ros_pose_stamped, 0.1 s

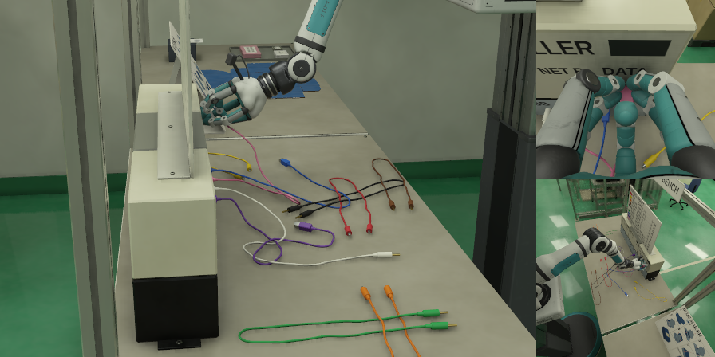R 803 208 177, 89 0 -46, -37 -59 -72, 18, tips 0 -16 145, 15 -5 147, 10 10 146, 13 -17 93, -11 -5 144. Base. Camera 896 2068 716, -12 -93 -35, -99 13 0
pose: {position: {x: 0.8025, y: 0.2079, z: 0.1769}, orientation: {x: -0.761, y: 0.386, z: -0.464, w: 0.237}}
gripper: {position: 0.0182}
thumb: {thumb_x: 0.0000, thumb_y: -0.0156, thumb_z: 0.1454}
index: {index_x: 0.0152, index_y: -0.0047, index_z: 0.1468}
middle: {middle_x: 0.0104, middle_y: 0.0101, middle_z: 0.1461}
ring: {ring_x: 0.0127, ring_y: -0.0171, ring_z: 0.0934}
little: {little_x: -0.0111, little_y: -0.0052, little_z: 0.1435}
base: {forward: 0.0000, left: 0.0000, turn_left: 0.000}

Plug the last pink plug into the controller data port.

pose: {position: {x: 0.8030, y: 0.2084, z: 0.1775}, orientation: {x: -0.760, y: 0.385, z: -0.465, w: 0.238}}
gripper: {position: 0.0034}
thumb: {thumb_x: 0.0000, thumb_y: -0.0154, thumb_z: 0.1453}
index: {index_x: 0.0154, index_y: -0.0048, index_z: 0.1469}
middle: {middle_x: -0.0003, middle_y: -0.0012, middle_z: 0.1368}
ring: {ring_x: 0.0125, ring_y: -0.0173, ring_z: 0.0937}
little: {little_x: 0.0013, little_y: 0.0002, little_z: 0.1350}
base: {forward: -0.0002, left: -0.0001, turn_left: 0.000}
